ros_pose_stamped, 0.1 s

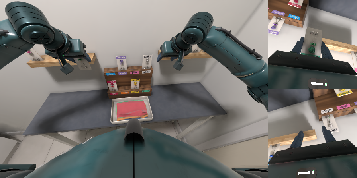R 535 -164 305, 62 7 -78, -11 99 1, 63. L 483 241 331, 64 6 -77, -11 99 -1, 55. Base. Head 0 48. Camera 108 0 543, 67 0 -74, 0 -100 0
right_pose: {position: {x: 0.5353, y: -0.1640, z: 0.3046}, orientation: {x: -0.049, y: 0.943, z: 0.021, w: 0.327}}
right_gripper: {position: 0.0626}
left_pose: {position: {x: 0.4833, y: 0.2409, z: 0.3306}, orientation: {x: -0.054, y: 0.938, z: 0.014, w: 0.342}}
left_gripper: {position: 0.0546}
base: {forward: 0.0000, left: 0.0000, turn_left: 0.000}
head: {pan: 0.000, tilt: 0.836}

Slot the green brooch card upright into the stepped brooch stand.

right_pose: {position: {x: 0.5353, y: -0.1860, z: 0.3145}, orientation: {x: -0.049, y: 0.942, z: 0.021, w: 0.331}}
left_pose: {position: {x: 0.4864, y: 0.2069, z: 0.3197}, orientation: {x: -0.054, y: 0.940, z: 0.015, w: 0.337}}
left_gripper: {position: 0.0518}
base: {forward: 0.0000, left: -0.0002, turn_left: 0.000}
head: {pan: -0.001, tilt: 0.833}
